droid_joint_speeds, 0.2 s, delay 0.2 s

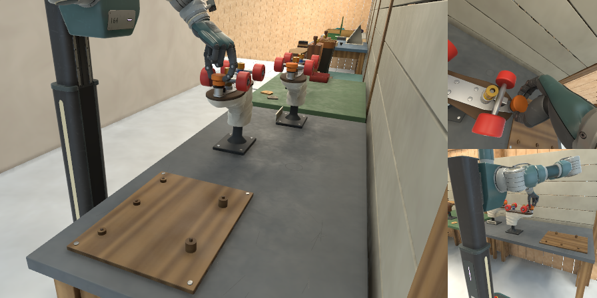R joints 106 42 -111 128 56 -80 103, 480 -76 1023, 0 2 -100, 98 -18 0, 34, tips 15 22 125, 23 71 126, 6 71 125, -10 42 56, -22 42 51. Torso joints 734. Base. Camera 815 -921 1199, -32 86 -40, 93 36 5

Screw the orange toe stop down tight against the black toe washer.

[0.28, -0.66, -0.33, -0.76, 1.26, -0.39, 1.70, 0.80, 0.000, 0.000, 0.000, 0.000, 0.000, 0.000, 0.000, 0.000, 0.000, 0.000, 0.000, 0.000, 0.000, 0.000, 0.000, 0.000, 0.000, 0.000, 0.00]
